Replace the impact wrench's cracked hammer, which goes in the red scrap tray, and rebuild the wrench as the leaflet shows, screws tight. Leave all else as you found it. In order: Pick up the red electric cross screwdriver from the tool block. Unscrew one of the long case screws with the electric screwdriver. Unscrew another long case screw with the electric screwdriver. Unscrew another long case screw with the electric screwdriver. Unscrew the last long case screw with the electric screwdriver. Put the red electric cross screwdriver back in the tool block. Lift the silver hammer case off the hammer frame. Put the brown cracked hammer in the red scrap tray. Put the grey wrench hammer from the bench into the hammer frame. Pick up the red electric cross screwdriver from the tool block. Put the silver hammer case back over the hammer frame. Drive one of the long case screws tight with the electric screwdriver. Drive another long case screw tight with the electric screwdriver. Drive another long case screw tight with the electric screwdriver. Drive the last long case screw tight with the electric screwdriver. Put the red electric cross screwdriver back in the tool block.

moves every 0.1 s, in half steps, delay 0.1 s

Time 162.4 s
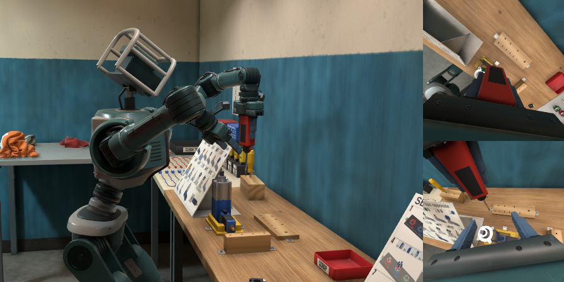C508 R512575670555574540553506415076e477527573 L527562692500600499565500424042e495520759

R433520436476520547500 L421468542e458482554
R435520436476518547500 L411484513e466482533
R433518434476518547500 L409498483e479482509
R433516434476518547500 L420510462e490480485
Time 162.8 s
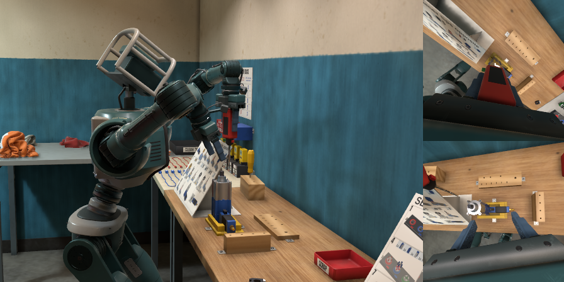C508 R497579655528594517537506407076e473525570 L507559695500600499565499424042e488516766

R433514436478520545500 L436516458
R438514439479518543500 L464512470
R447510446481516539500e491502491
R468506468487510526500
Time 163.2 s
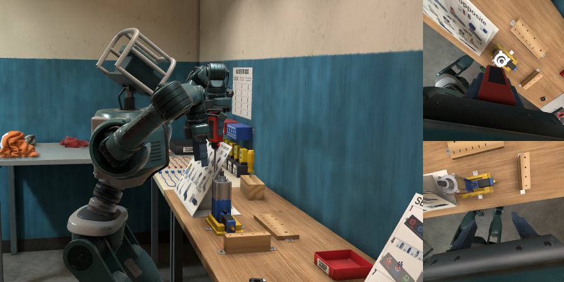C508 R485581643502600502525501403076e471525568 L501561690500600500565500424042e487514763

R487502490
hold
hold
L498514498
